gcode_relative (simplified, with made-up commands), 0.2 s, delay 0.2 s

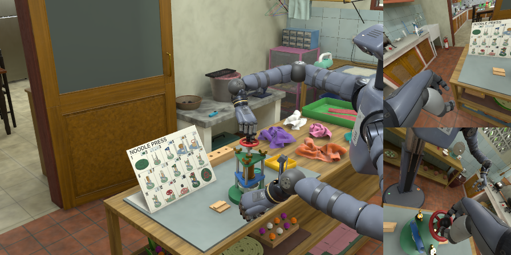R 511 -161 294, 0 -1 -100, -55 84 -1, 10, tips 16 28 124, 15 64 125, 7 44 67, -10 40 59, -21 40 54. L 441 300 235, 7 -42 -91, -99 -17 0, 15, tips 15 -26 124, 15 -68 125, 7 -43 74, -10 -40 66, -22 -39 59. Base. Camera 317 1412 978, 25 -89 -37, -97 -26 -3

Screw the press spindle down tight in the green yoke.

T1 G91 G1 X0.1 Y0.5 Z-0.4 A0.1 B0.3 C-20.4 S0.0
T1 M100 (middle) 0.0 1.0 -0.4
T1 M100 (ring) 0.0 0.6 -1.2
T1 M100 (little) -0.2 0.7 -1.0
T2 G91 G1 X0.0 Y0.0 Z0.0 A0.0 B0.0 C0.0 S15.3
